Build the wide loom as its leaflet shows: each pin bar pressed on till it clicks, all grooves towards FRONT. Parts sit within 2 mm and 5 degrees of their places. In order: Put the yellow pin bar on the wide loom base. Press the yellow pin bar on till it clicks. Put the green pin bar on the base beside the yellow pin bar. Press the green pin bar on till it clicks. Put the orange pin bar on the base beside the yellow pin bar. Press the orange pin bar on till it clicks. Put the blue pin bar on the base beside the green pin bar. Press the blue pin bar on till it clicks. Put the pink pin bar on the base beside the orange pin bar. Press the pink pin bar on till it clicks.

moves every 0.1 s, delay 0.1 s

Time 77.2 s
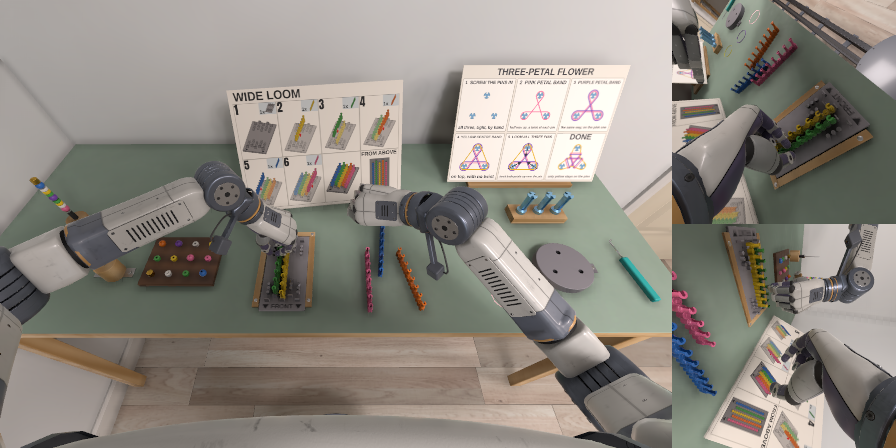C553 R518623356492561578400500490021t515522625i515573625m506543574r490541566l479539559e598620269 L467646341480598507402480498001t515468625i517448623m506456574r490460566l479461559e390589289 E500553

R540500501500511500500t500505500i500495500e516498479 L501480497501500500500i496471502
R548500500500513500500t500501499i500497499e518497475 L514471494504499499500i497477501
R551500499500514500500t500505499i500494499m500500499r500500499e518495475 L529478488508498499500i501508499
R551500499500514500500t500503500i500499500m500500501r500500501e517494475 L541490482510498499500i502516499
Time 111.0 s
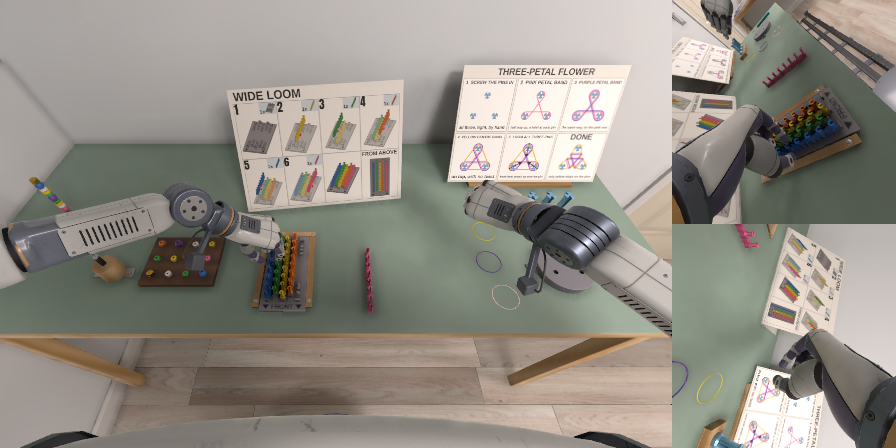C553 R579623357532562572409500541005t515533624i516561625m506544574r490540566l478539560e634589248 L463648338500600506401501489007t515470624i516439624m507457573r490460562l478460558e380577284 E500553

Lt500499500r500500502l501501501
Li499497501r500500502
L501495500i499497502
L500490500r500500501
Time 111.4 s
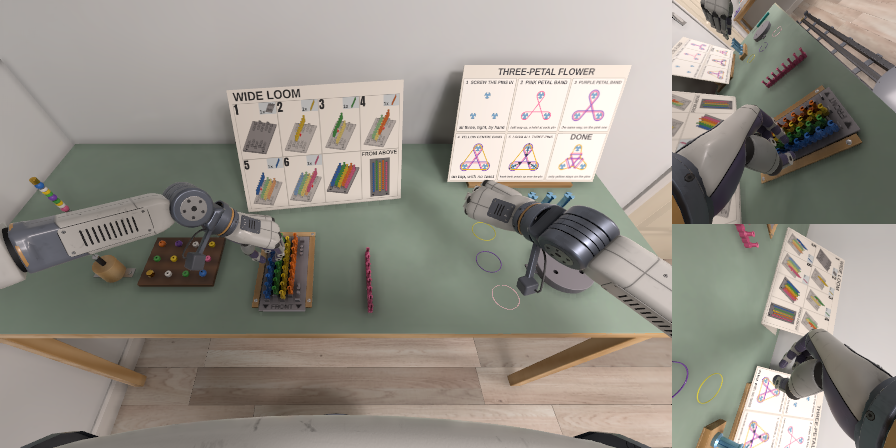C553 R579623357532562572409500541005t515533624i516561625m506544574r490540566l478539560e634589248 L463648337500600506401501489005t515467624i516439624m507457574r490460565l479461560e380577284 E500553

L499489501500501503500e500491504
L498492501500503507500i499501500e502489508
L498495500500505510500i500503499
L496498500500505512500
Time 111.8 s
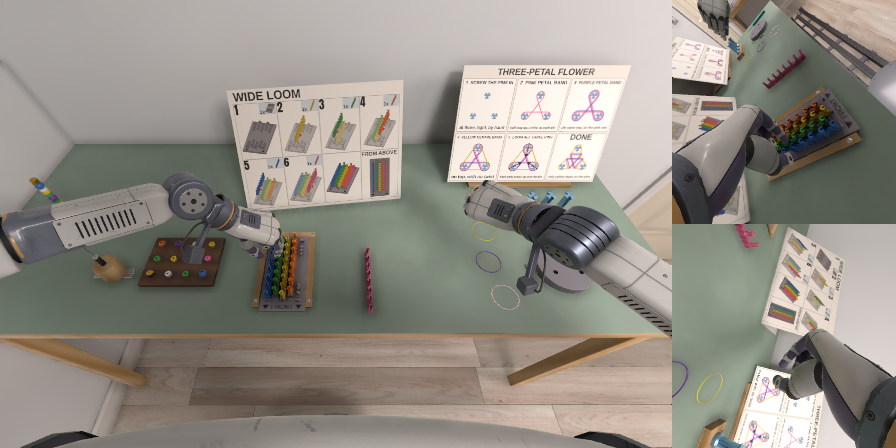C553 R579623357532562572409500541005t515533624i516561625m506544574r490540566l478539560e634589247 L462644338494600506401494492006t515467624i515436626m507457574r490460565l479461560e380573285 E500553

L496499501500505511500
L497499500500504509500i500501500
L498499500500502505500
L499500500500501502500
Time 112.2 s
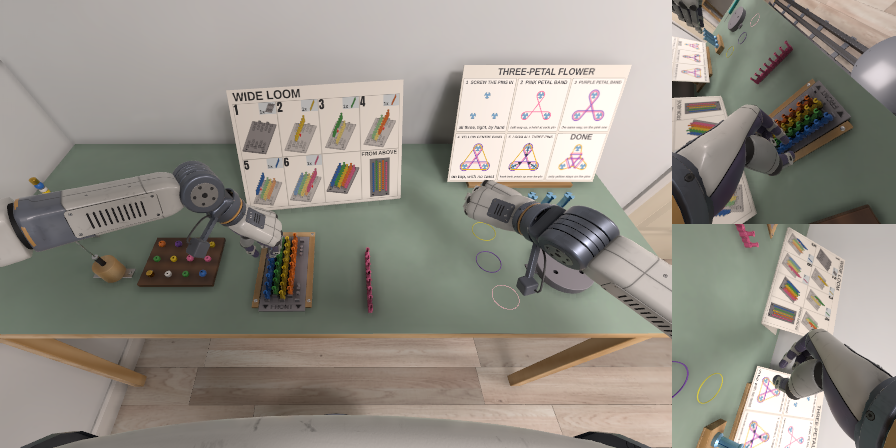C553 R579623357532562572409500541005t515533624i516561625m506544574r490540566l478539560e634589247 L460644338480598507402480498005t515467624i515439625m507457574r490460565l479461560e383571290 E500553

L500500500
hold
L501501500
L501504499
L502508498
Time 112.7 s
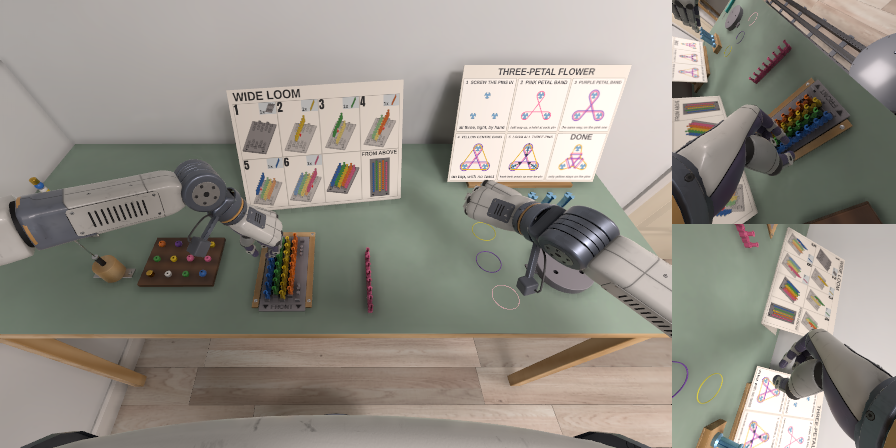C553 R579623357532562572409500541005t515533624i516561625m506544574r490540566l478539560e634589247 L460644338479598507402479499005t515467624i515439626m507457574r490460565l479461560e383571290 E500553

L503509499
L503509500
L503511500
L502513500i499494502
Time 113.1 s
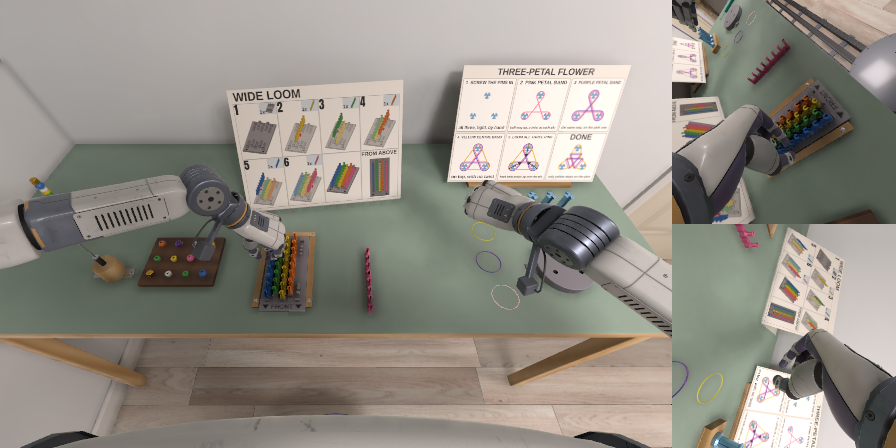C553 R579623357532562572409500541005t515533624i516561625m506544574r490540566l478539560e634589248 L461646338480598507402480499002t515467624i516444624m507457574r490460565l479461560e384573291 E500553

L500512499i498490503
Li498486504
Li497483504
Li497481505
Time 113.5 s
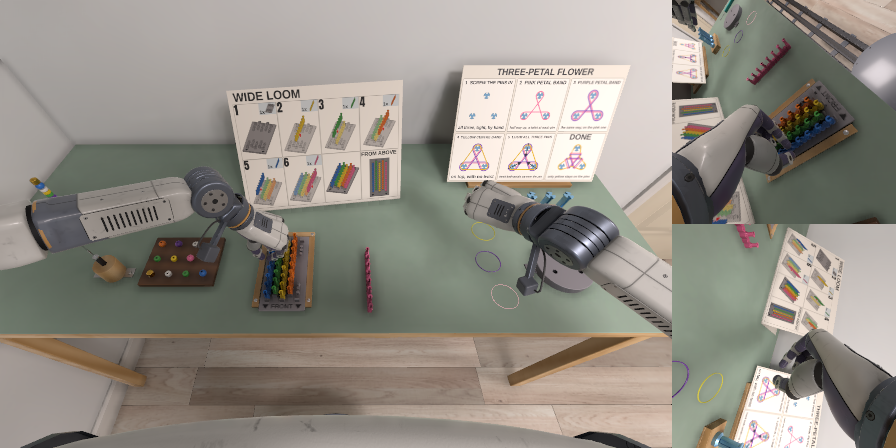C553 R579623357532562572409500541005t515533624i516561625m506544574r490540566l478539560e634589248 L463647338480598508402480498000t515467624i517449622m507457574r490460565l479461560e385573292 E500553

R497501501499500500500 L496508499i496479505
R486503496495498501500 L494500499i496478506
R472505490489495502500 L492490500i496477505
R460507486484492503500 L494478503504500499500i497479504
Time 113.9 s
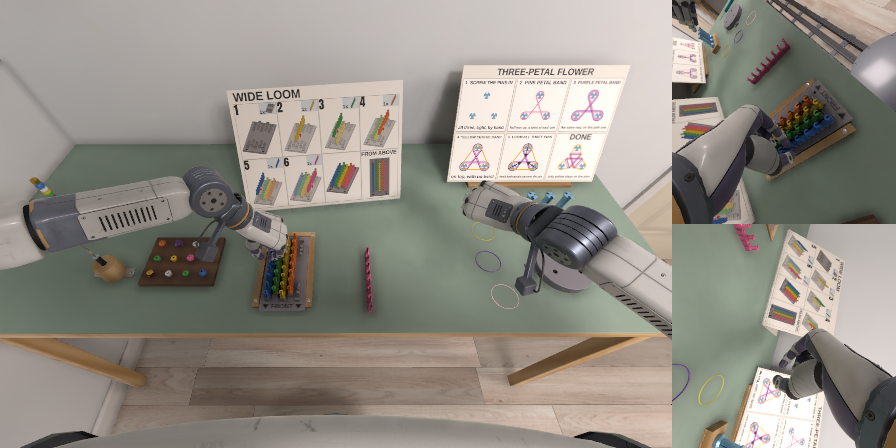C553 R577624356531564570408500540005t515533624i516561625m506544574r490540566l478539560e633590249 L462646338479598507402480498002t515467624i516444624m507456575r490460565l479461560e384573291 E500553

R454509483481491505500 L498468507510501498500i498485502
R451510481480490505500 L499469509515502497500i501506499
R451510480479490505500 L499478511520502495500i502513498e486490485
R450510481479490505500 L498485513522503494500i502513498
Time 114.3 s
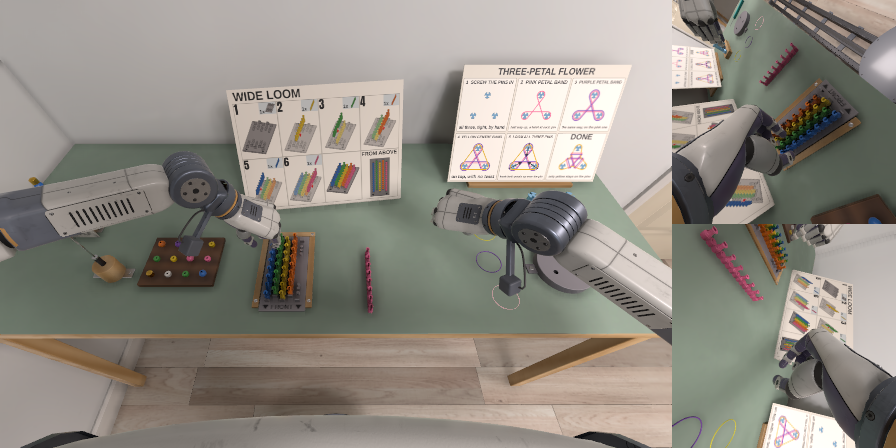C553 R558628348519581555404504528005t515533624i516561625m506544574r490540566l478539560e629593259 L460635340482596519402482498011t515467624i514425628m507456575r490460565l479461560e380569287 E500553

R450510482479490505500 L498488514523503494500
R449511482479490505500 L499489514523503495500i500503499
R450511482480490505500 L499489514523503495500
R454514483481491504500 L499489514523502494500
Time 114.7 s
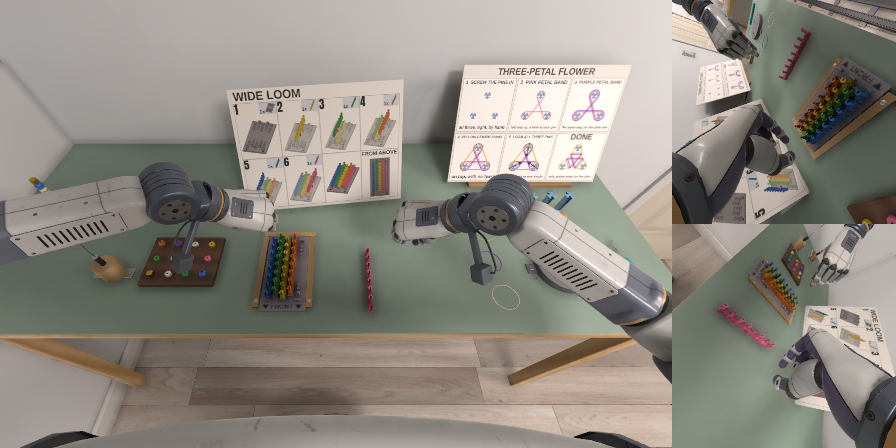C553 R537633339507595530401504512005t515533624i516561625m506544574r490540566l478539560e618601272 L460629347490586550400491497005t515467624i516438626m507456575r490460565l479461560e375568280 E500553

R460517485483493504500 L499490513522502494500
R475521491490496503500 L499492511518503496500
R490522496496498501500 L499494508514502497500
R499515499 L500497504508501498500
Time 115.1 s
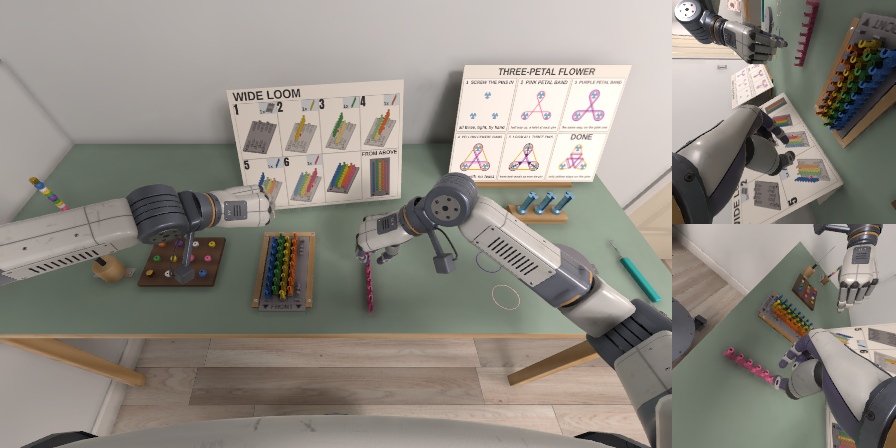C553 R521640332501600508400500501005t515533624i516561625m506544574r490540566l478539560e606607280 L460624354498567574400498499005t515467624i515439625m507456575r490460565l479461560e372571273 E500553

R501506500 L501499501
hold
hold
hold
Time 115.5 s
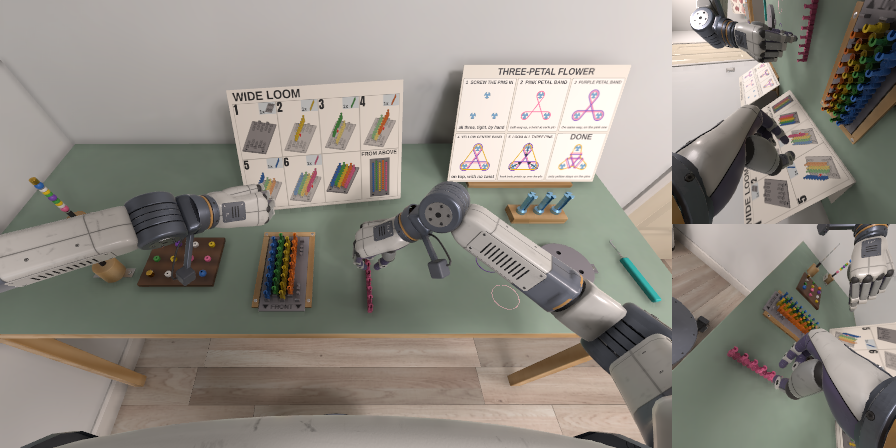C553 R520644331500600507400500501005t515533624i516561625m506544574r490540566l478539560e605608280 L460623355500562579400500500005t515467624i515439625m507456575r490460565l479461560e372573271 E500553

hold
R500505500
R500510501
R500512501
R500511500
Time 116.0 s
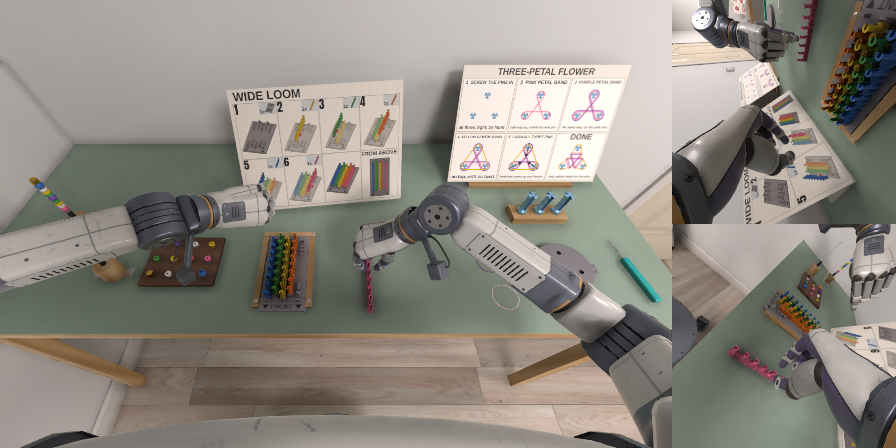C553 R520646331500600507400500501005t515533624i516561625m506544574r490540566l478539560e605609279 L460623355500562579400500500005t515467624i515439625m507456575r490460565l479461560e372573271 E500553

R500511499
R499510500
hold
R500502500
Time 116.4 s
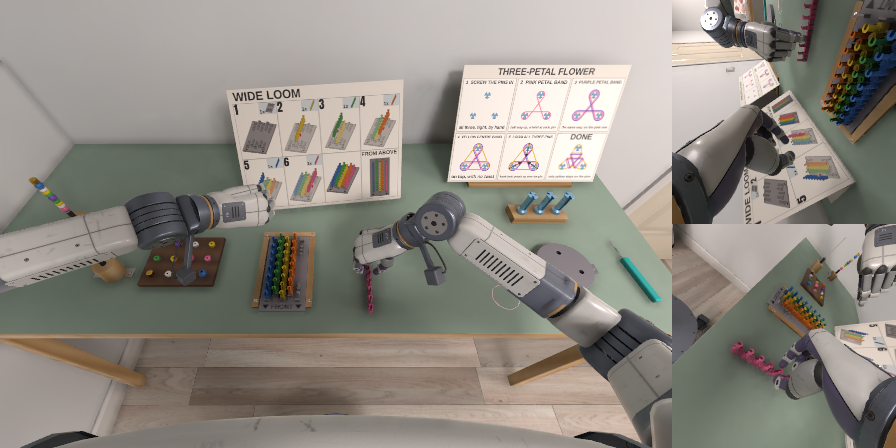C553 R520650331500600507400500501005t515533624i516561625m506544574r490540566l478539560e605610278 L460623355500562579400500500005t515467624i515439625m507456575r490460565l479461560e372573272 E500553

hold
hold
Rt500504500i500497500
hold
Rt500504500i500496500
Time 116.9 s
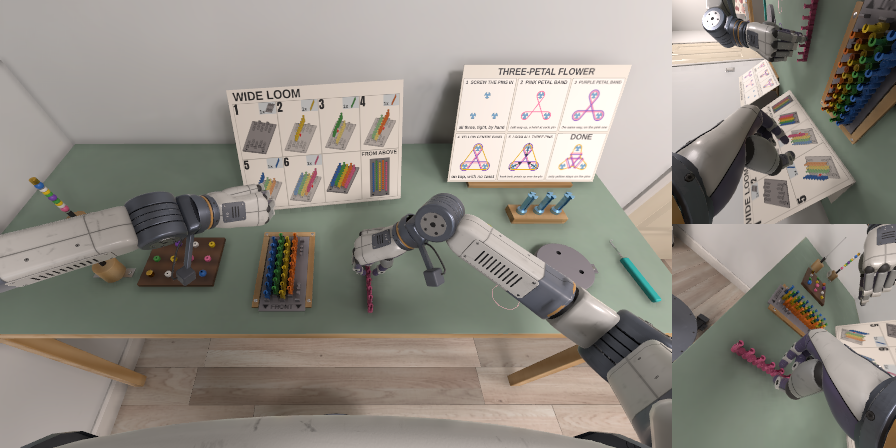C553 R520651331500600507400500501004t515533624i516560625m506544574r490540566l478539560e605610278 L460623355500562579400500500005t515467624i515439625m507456575r490460565l479461560e372573271 E500553

Rt500504500i500496500
Rt500504500i500496500
Rt500501500i500499500
Rt501504498i501496498m500500499r500500499l501500499
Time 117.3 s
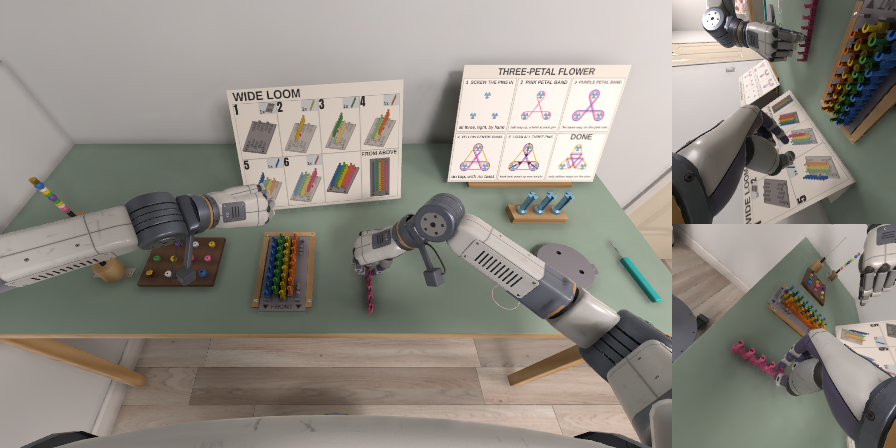C553 R520651331500600507400500501000t515537625i516557626m506544574r490540566l478539560e605610278 L460623355500562579400500500005t515467624i515439625m507456575r490460565l479461560e372573271 E500553

Rt501508497i502492497m501500497r500500497l501500497
hold
Ri501493498m500500497r500500497
Rm500500497r500500497l501500498
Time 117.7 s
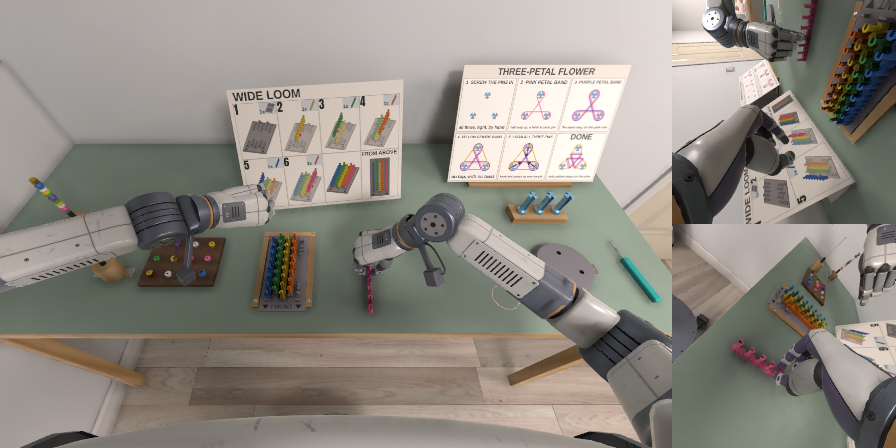C553 R520651331500600507400500501000t515538624i517556625m507544572r490540564l479539557e605610278 L460623355500562579400500500005t515467624i515439625m507456575r490460565l479461560e372573271 E500553

Rt500506498i500494498m500500497l501500498
Rt500503499i500497499m500500497r500500497l500500498
Rl501499501
Rm500500498
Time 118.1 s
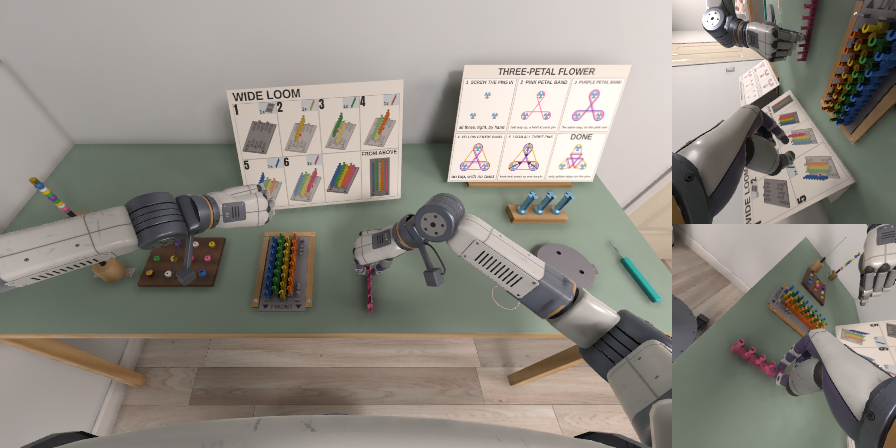C553 R520651331500600507400500501000t515538624i516556625m506544568r490540561l479540555e605610278 L460623355500562579400500500005t515467624i515439625m507456575r490460565l479461560e372573271 E500553

hold
hold
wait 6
R500489500
R500479500
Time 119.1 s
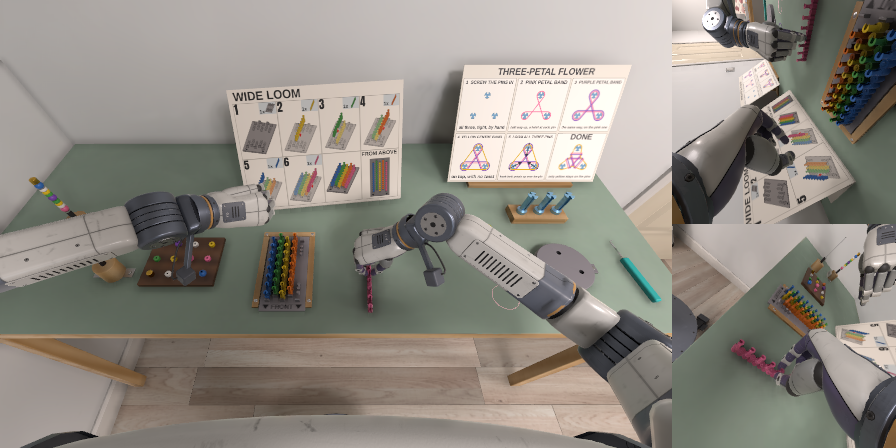C553 R520651331500600507400500501000t515538624i516556625m507544567r490540560l480538556e605610278 L460623355500562579400500500005t515467624i515439625m507456575r490460565l479461560e372573271 E500553

R500475501
R500479500500499500500
R500487500
hold
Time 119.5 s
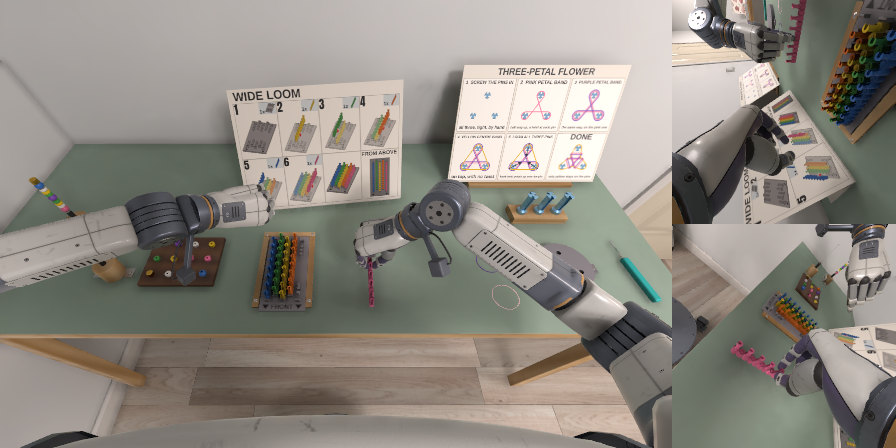C553 R520642332500600507400500500000t515538624i516556625m507544567r490540560l480538556e605608280 L460623355500562579400500500005t515467624i515439625m507456575r490460565l479461560e372573271 E500553

hold
hold
R492491501 L488500500500496500500
R482483503499500501500 L476500501500491500500
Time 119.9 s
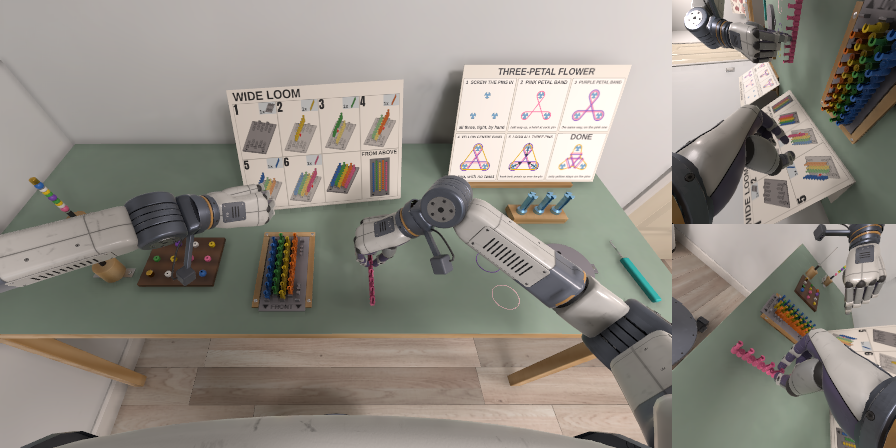C553 R520641331500600507400500500000t515538624i516556625m507544567r490540560l480538556e606607281 L460623355500562579400500500005t515467624i515439625m507456575r490460565l479461560e372573271 E500553

R466485506499500502500 L464500501500487500500
R452494508498499502500 L458500501500486500500
R445499509498499502500 L456500501501485500500
R445500510498499502500 L458501501501485500500
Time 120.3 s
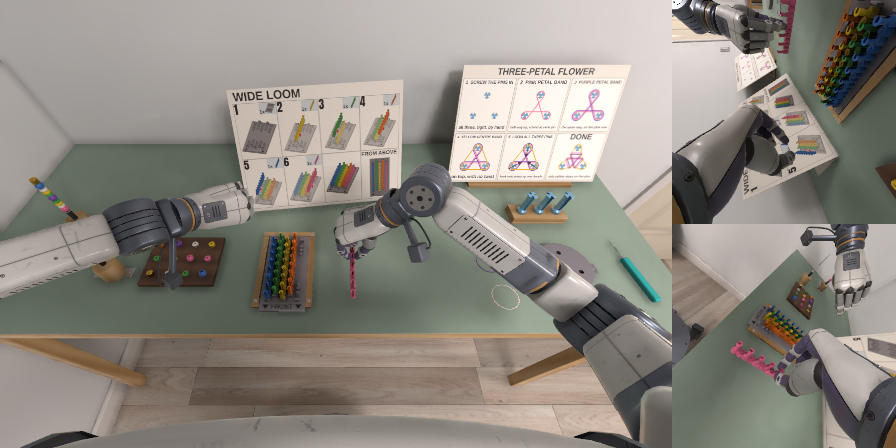C553 R507636334498600505400498499000t515538624i516556625m507544567r490540560l480538556e595609288 L446623355487562578401500484005t515467624i515439625m507456575r490460565l479461560e368572263 E500553

R447501509499499503500 L467500501500488500500
R452503508499500503500 L476499501500491500500
R468512505 L487500500
R485520503500500501500
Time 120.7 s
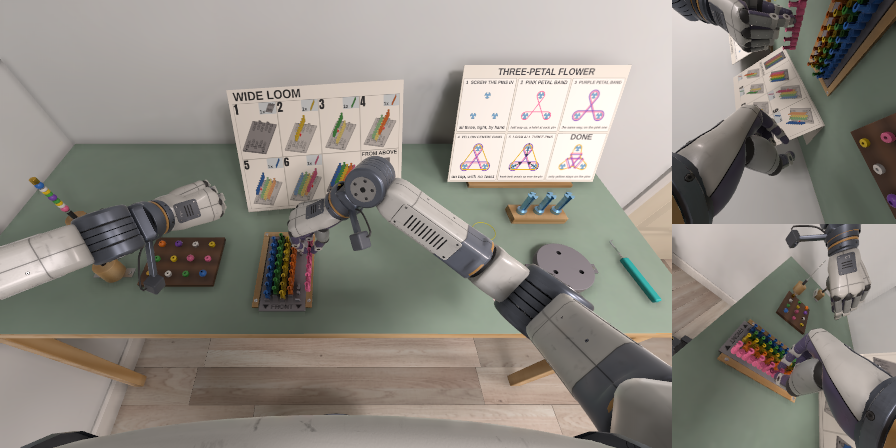C553 R484636337495600502400495498000t515538624i516556625m507544567r490540560l480538556e577610296 L431623355474562574406501466005t515467624i515439625m507456575r490460565l479461560e365570256 E500553

R496523501
R500520500 L501499500
R500513500
hold
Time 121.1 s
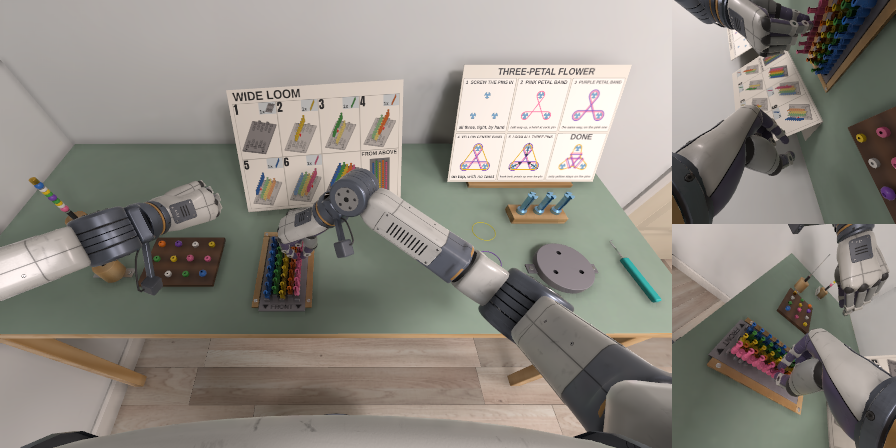C553 R480645338494600502400494498000t515538624i516556625m507544567r490540560l480538556e573612295 L430623355473561574406500465005t515467624i515439625m507456575r490460565l479461560e365570255 E500553

R500500500
hold
hold
hold
R500503500
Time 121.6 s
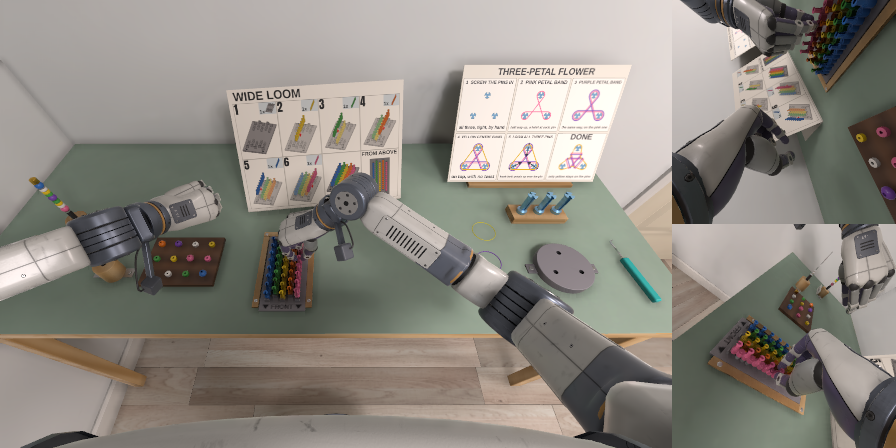C553 R480646338494600502400494498000t515538624i516556625m507544567r490540560l480538556e573613294 L430623355473561574406500465005t515467624i515439625m507456575r490460565l479461560e365570255 E500553

R500505500499500500500
R500505500
R500504501
hold
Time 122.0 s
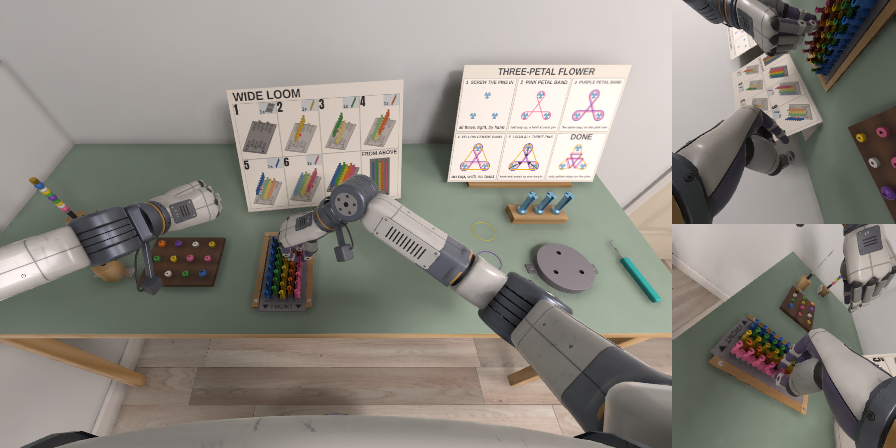C553 R480647338494600501400494498000t515538624i516556625m507544567r490540560l480538556e573613294 L430623355473561574406500465005t515467624i515439625m507456575r490460565l479461560e365570255 E500553

R500501500
hold
hold
Rt500502499i500498499l500500501
Rt500499500i500499500l500500501
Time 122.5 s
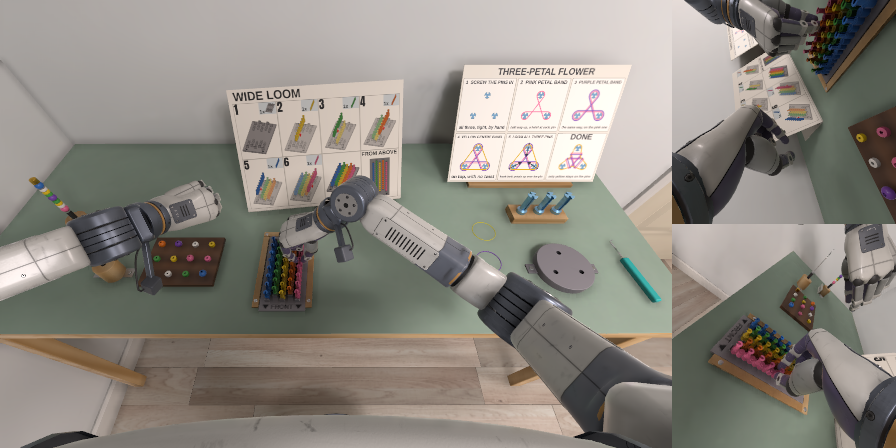C553 R480648338494600501400494498000t515538624i516556625m507544567r490540560l480538556e573613294 L430623355473561574406500465005t515467624i515439625m507456575r490460565l479461560e365570255 E500553

Rt500498500i500502500l501500500
Rt500497500i500504500l500500499
hold
hold
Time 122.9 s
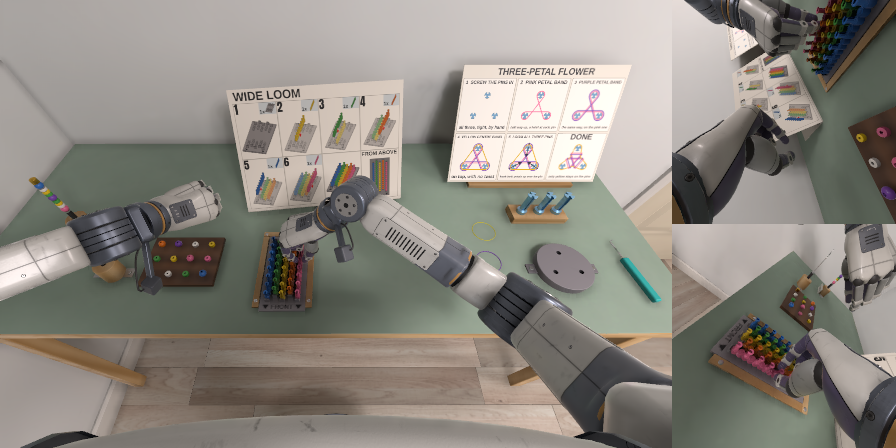C553 R480648338494600501400494498000t515535624i516557625m507544567r490540560l480538556e573613294 L430623355473561574406500465005t515467624i515439625m507456575r490460565l479461560e365570255 E500553

Rl501500500
Ri499502500
hold
Ri499502501
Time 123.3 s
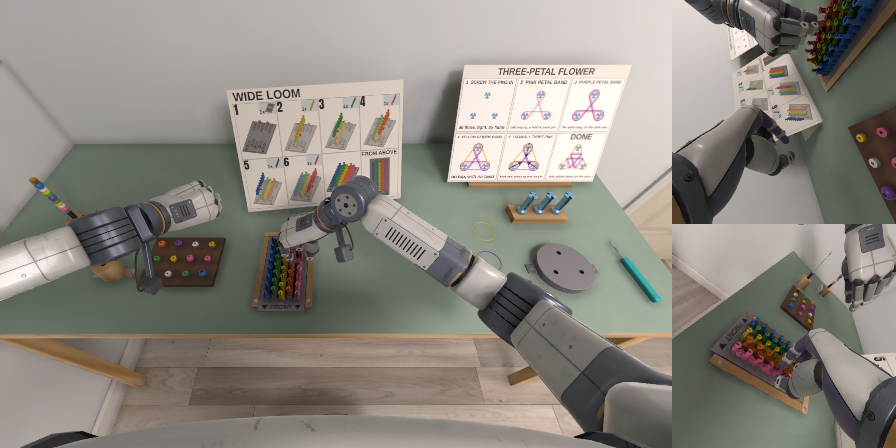C553 R480648338494600501400494498002t515534624i516559625m507544567r490540559l479539556e573613294 L430623355473561574406500465005t515467624i515439625m507456575r490460565l479461560e365570255 E500553

hold
hold
hold
hold
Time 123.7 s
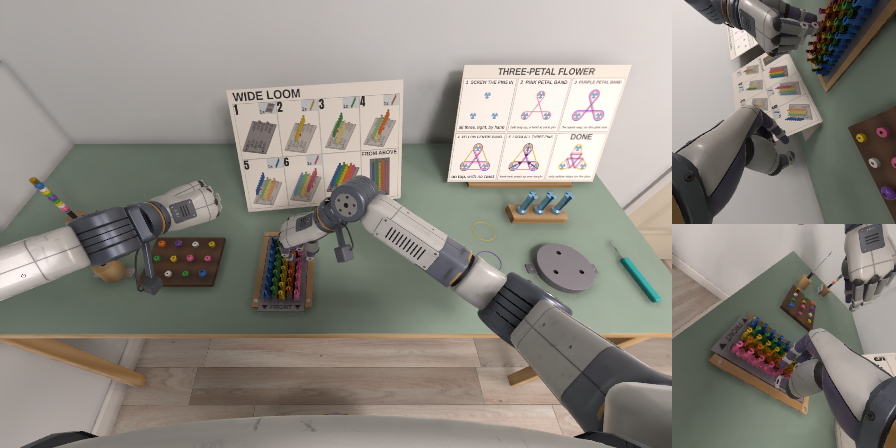C553 R480648338494600501400494498003t515534624i516560626m507544566r490540559l479539556e573613294 L430623355473561574406500465005t515467624i515439625m507456575r490460565l479461560e365570255 E500553

R500494500
R500489500500500499500i500501500
R501489500501500495500m500500501r500500501l500500501
R502493500502500491500t500499500m500500502r500500503l500500502
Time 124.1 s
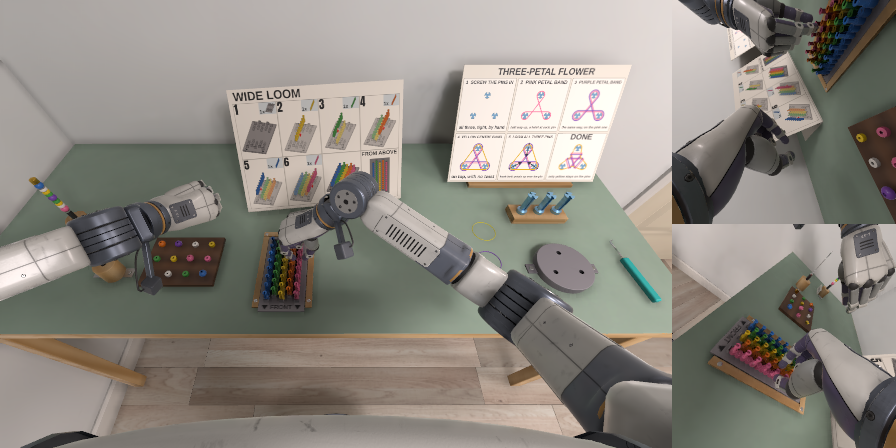C553 R481645338495600502400495498003t515534624i516561626m507544566r490540559l479539556e573612295 L430623355473561574406500465005t515467624i515439625m507456575r490460565l479461560e365570255 E500553

R502496499502500487500r500500504
R503497500503500485500m500500502l500500502
R503498500503500487500m500500502r499501503
R503499500502500490500m500500502r500500502
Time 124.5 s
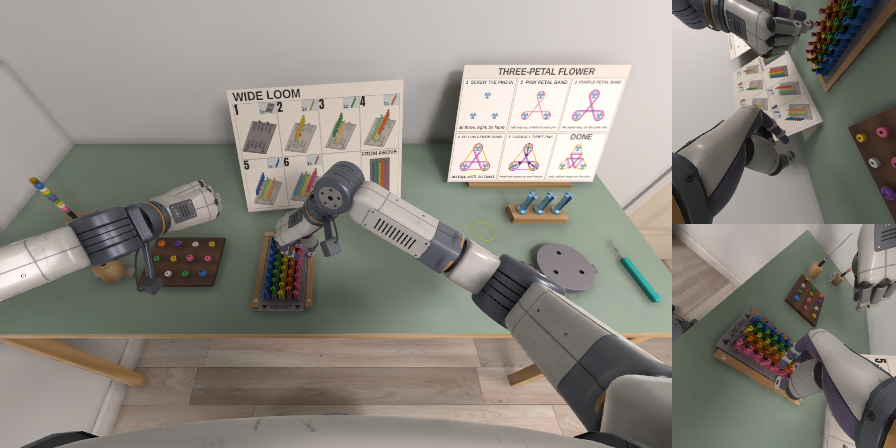C553 R483644338514599506401514499004t515533624i516561626m507544569r491540563l479538558e570608299 L430623355473561574406500465005t515467624i515439625m507456575r490460565l479461560e365570255 E500553

R501499500501500494500m500500502r500500502l500501501
Rm500500502
Rm500500502
Rm500500502
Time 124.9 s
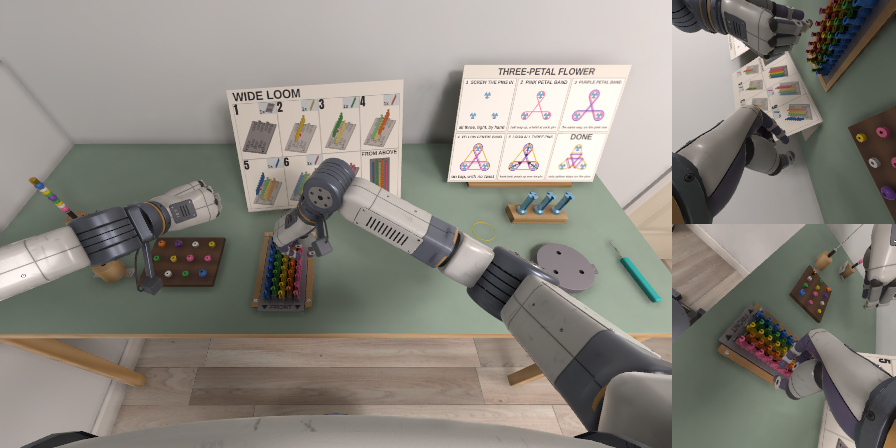C553 R483643338521598507402521499004t515533624i516561626m507544571r490540566l479539559e568606302 L430623355473561574406500465005t515467624i515439625m507456575r490460565l479461560e365570255 E500553

R500501500m499500502
R499505500m499500502
R498508499
R496509499m500500501
R496509500
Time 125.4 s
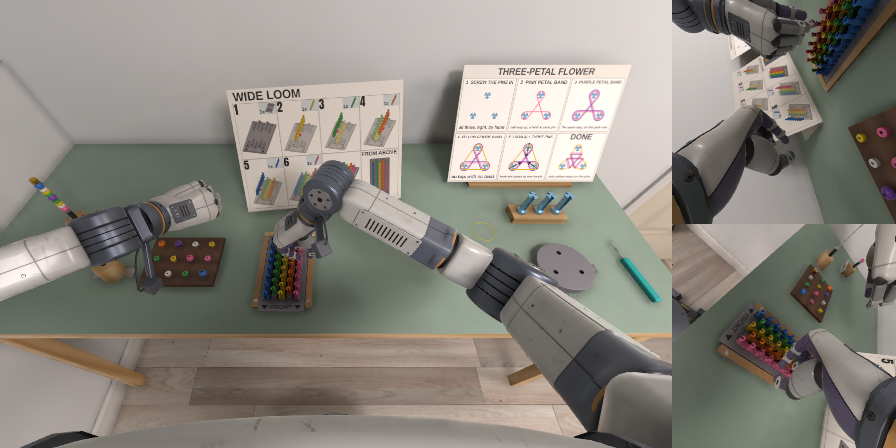C553 R483645338521598507402521499004t515533624i516561626m506544574r490540566l479539559e568607301 L430623355473561574406500465005t515467624i515439625m507456575r490460565l479461560e365570255 E500553

R497511500
R497513500i499506501 L500501501
Ri498509503
Ri497514504
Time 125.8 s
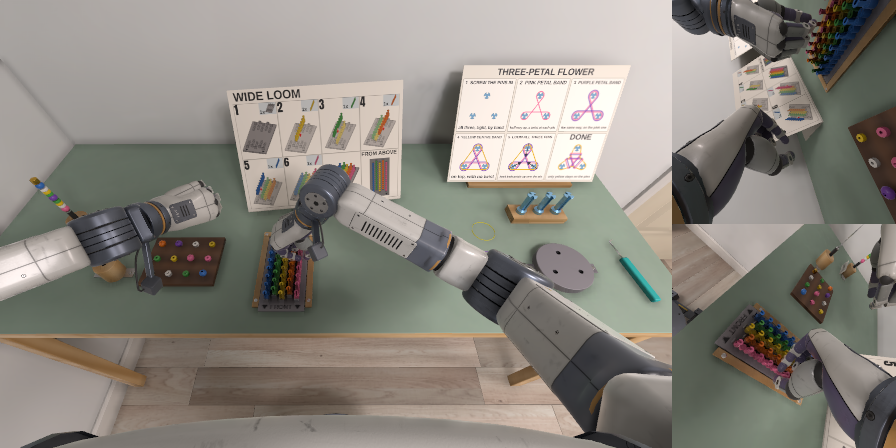C553 R481647338520598508402520499000t515533624i517551622m506544574r490540566l479539559e566607301 L430623355473561574406500465005t515467624i515439625m507456575r490460565l479461560e365570256 E500553

Ri497517505
Ri497519505
R502507499t500493500i496528505 Lt500507500i499493500
R505500500t500481500i497544502 Lt500519500i499481500
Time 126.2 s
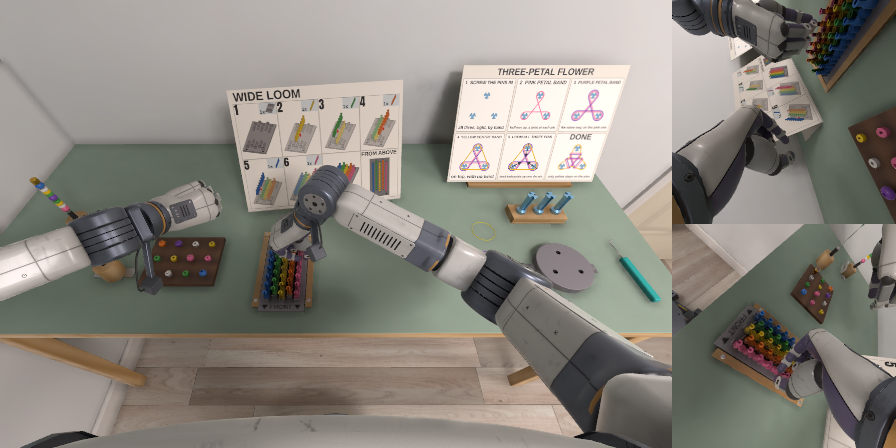C553 R480647338520598508402520499000t515533624i517551622m506544574r490540566l479539559e566607302 L430623355473561574406500465005t515467624i515439625m507456575r490460565l479461560e365570256 E500553

R508489500500500499500t500472500i497560497 Lt500527500i499473500
R510476503504499501500i499559494 Li500479500
R512468506508498502500i500526496
R521470509514497504500i500490503
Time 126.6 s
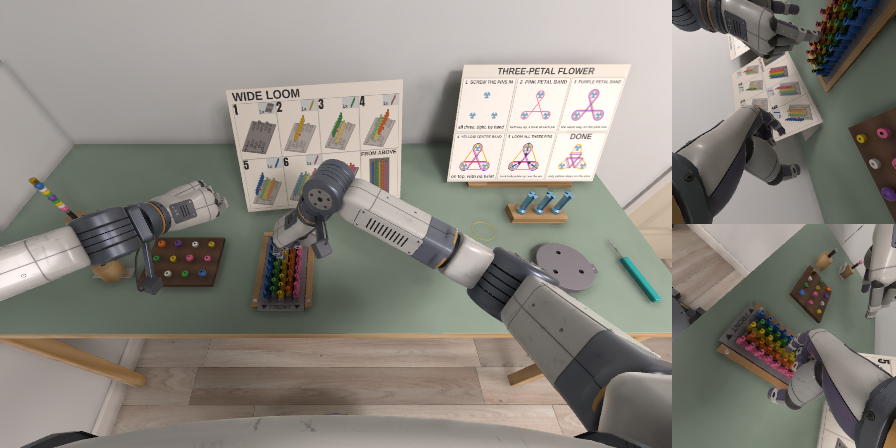C553 R483642338520598510402520499051t515508624i514605622m506544574r490540566l479539559e569606302 L430623355473561574406500465041t515491624i514414625m507456575r490460565l479461560e365570255 E500553

R528480511520496506500i500479506
R532487513522495506500i500483504
R531488514522495506500
R530489514522496506500
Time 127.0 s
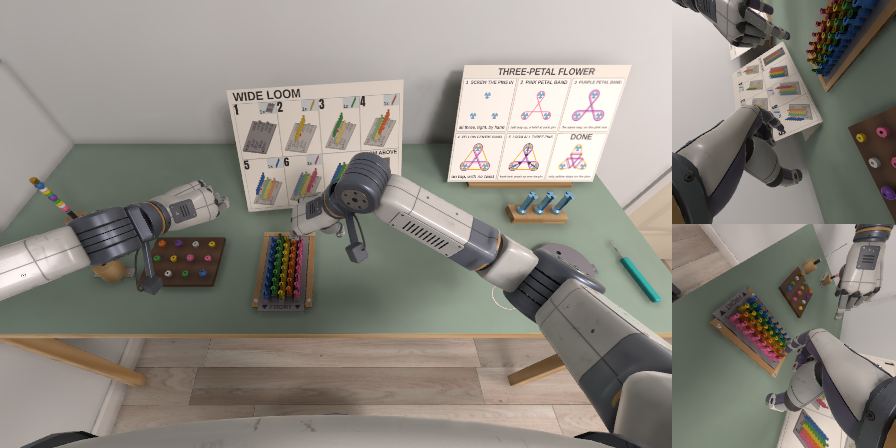C553 R493632344511593535401513498049t515504624i515592625m506544574r490540566l479539559e583605299 L430623355473561574406500465047t515496624i515411625m507456575r490460565l479461560e365570255 E500553

R530490514523496507500
R531490514523495507500
R530490514522495506500
R526491512518496505500
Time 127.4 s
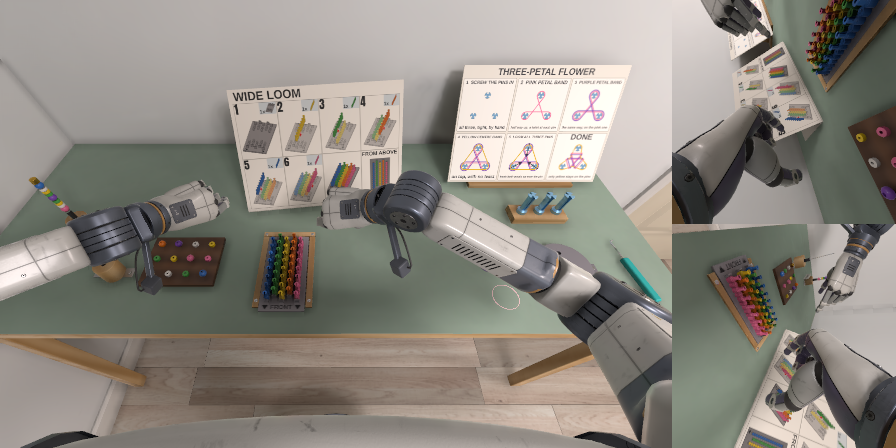C553 R506626351499577564400504494048t515504624i515590625m506544574r490540566l479539559e601604288 L430623355473561574406501465047t515496624i515411625m507456575r490460565l479461560e365570255 E500553

R519493509514497504500
R510497505508499502500
hold
R500500500501500500500
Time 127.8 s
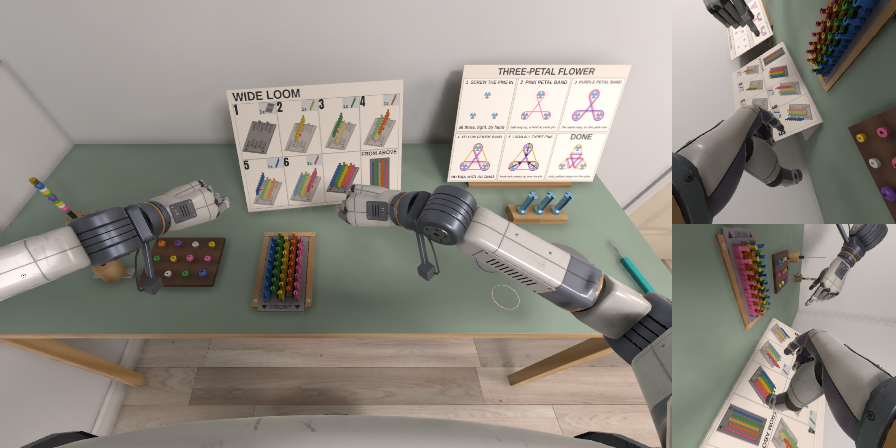C553 R514623356492562578400500490048t515504624i515590625m506544574r490540566l479539559e610603281 L430623355473561574406500465047t515496624i515411625m507456575r490460565l479461560e365570255 E500553

hold
hold
hold
hold
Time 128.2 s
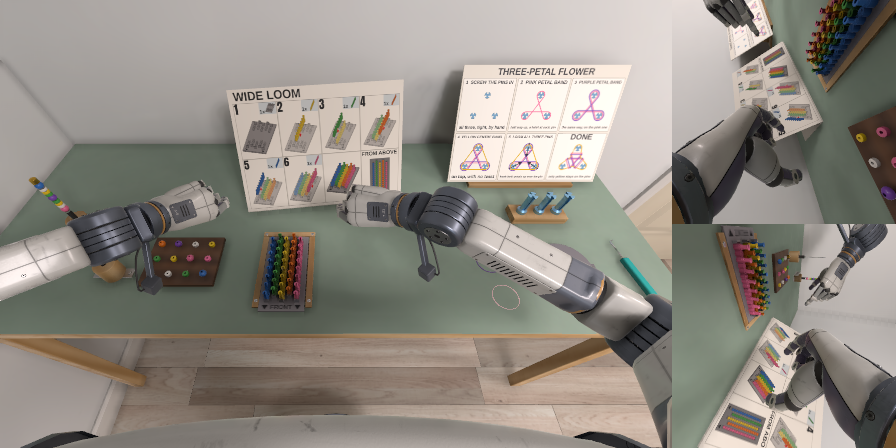C553 R514623356492561579401500490048t515504624i515590625m506544574r490540566l479539559e611603280 L430623355473561574406500465047t515496624i515411625m507456575r490460565l479461560e365570255 E500553

hold
hold
hold
hold
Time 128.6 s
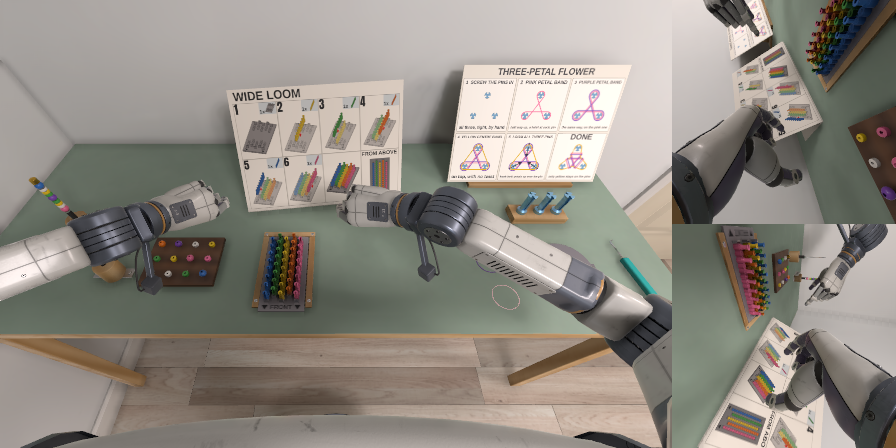C553 R514623356492561579400500490048t515504624i515590625m506544574r490540566l479539559e611603280 L430623355473561574406500465047t515496624i515411625m507456575r490460565l479461560e365570255 E500553

hold
hold
hold
hold
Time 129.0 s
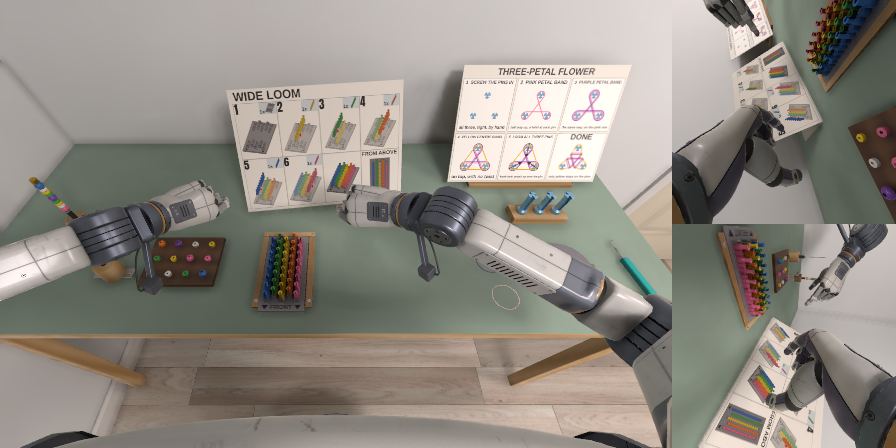C553 R514623356492561579400500490048t515504624i515590625m506544574r490540566l479539559e611603280 L430623355473561574406500465047t515496624i515411625m507456575r490460565l479461560e365570255 E500553

done
